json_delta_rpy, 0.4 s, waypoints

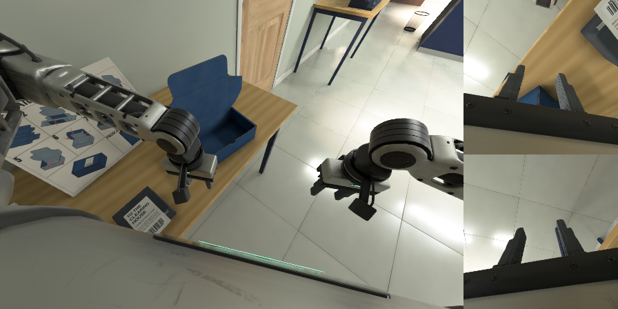R 301 -200 141, 0 0 -100, -1 100 0, 50. L 264 141 132, 0 0 -100, -1 100 0, 50. Base. Head 12 56. Camera 110 14 535, 55 12 -83, 21 -98 0

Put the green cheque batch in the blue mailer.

{"right": {"position": {"x": -0.1, "y": 0.5, "z": 0.2}, "rotation": {"roll": 0.0, "pitch": -0.1, "yaw": 0.0}}, "left": {"position": {"x": -0.1, "y": -0.8, "z": 0.1}}, "base": {"forward": 2.6, "left": -0.1, "turn_left": 7.5}}
